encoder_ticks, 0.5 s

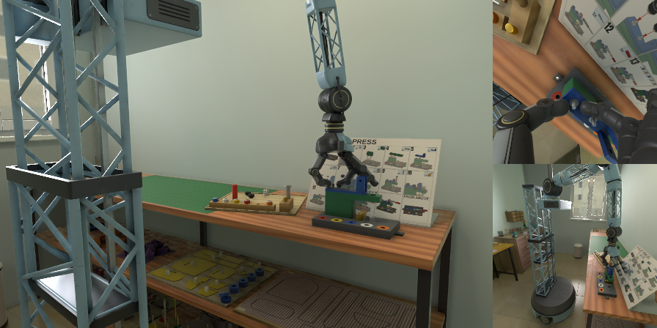R joints 20 70 -3 99 15 10 8, 626 -235 119, 1 0 -100, 72 -69 1, 17, tips 0 -21 158, 30 124 158, 0 19 160, -30 124 158. Torso joints 893. Base. Camera -396 -732 332, 76 64 -12, 65 -76 -1
2278,2848,2017,3179,2220,2163,2135,17,0,-21,158,30,124,158,0,19,160,-30,124,158,893,0,0,2048

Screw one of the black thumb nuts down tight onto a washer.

2275,2807,2013,3207,2219,2175,2136,17,0,-21,158,30,124,157,0,19,160,-30,124,157,893,0,0,2048
